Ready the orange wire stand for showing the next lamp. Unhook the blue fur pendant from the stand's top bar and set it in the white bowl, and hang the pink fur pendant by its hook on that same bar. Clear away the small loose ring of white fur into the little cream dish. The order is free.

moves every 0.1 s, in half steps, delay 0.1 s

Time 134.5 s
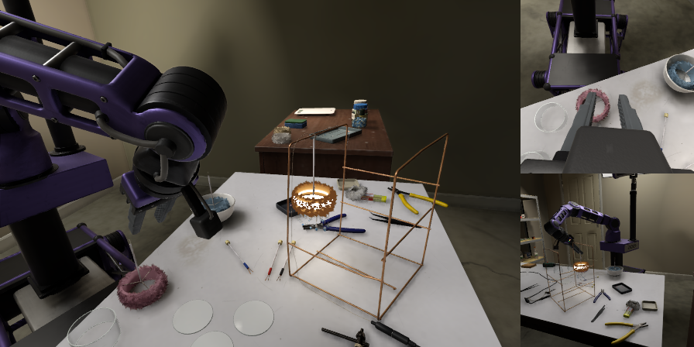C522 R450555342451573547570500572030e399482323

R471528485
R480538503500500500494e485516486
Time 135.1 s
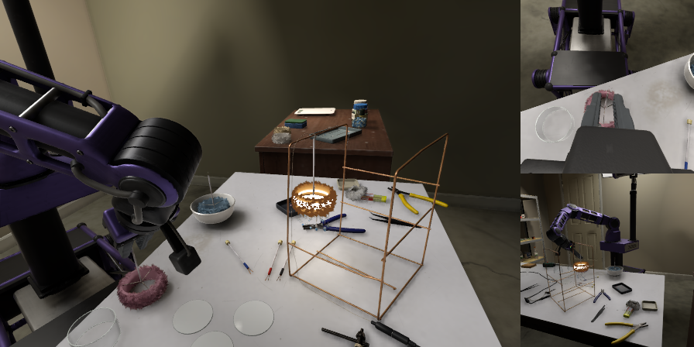C522 R443566341451573547569500572016e394485319

R495516506
hold
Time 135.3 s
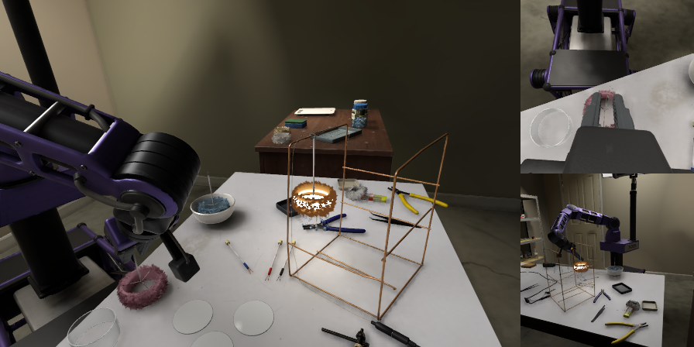C522 R442570343450573547569500572016e394487319

hold
hold
R497504500500500500497
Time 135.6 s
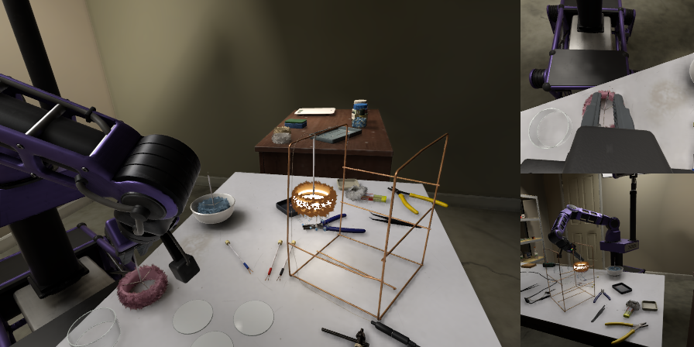C522 R442570343451573547569500572016e394487318

R494506501
R497504500500500500496
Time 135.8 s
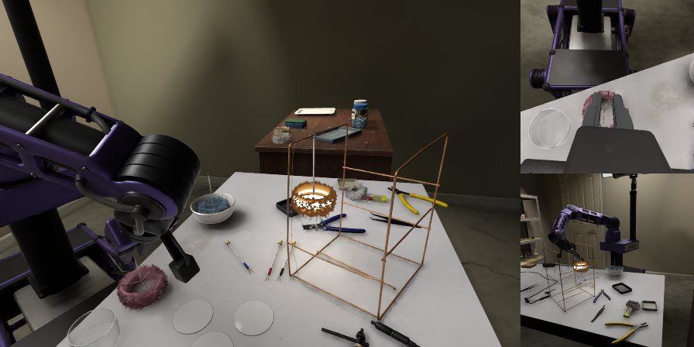C522 R441570343450573547569500572013e394487318

hold
R500500500500500500497
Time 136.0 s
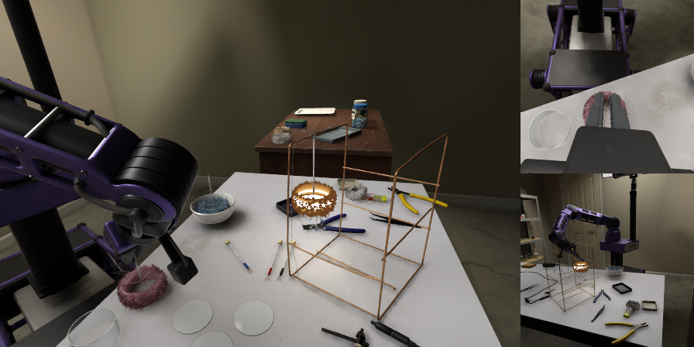C522 R441571343450573547569500572008e393487318

hold
R500500500500500500497
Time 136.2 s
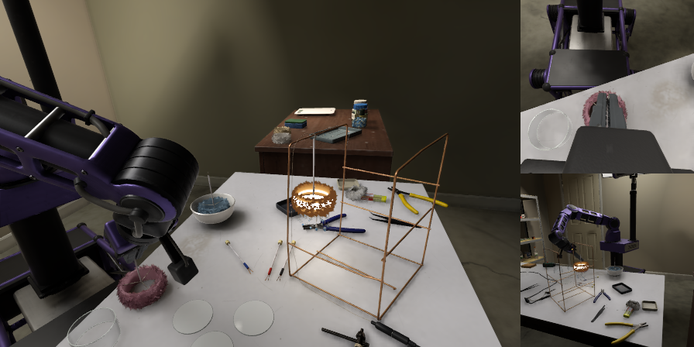C522 R441571343450573547569500572002e394487318

hold
hold
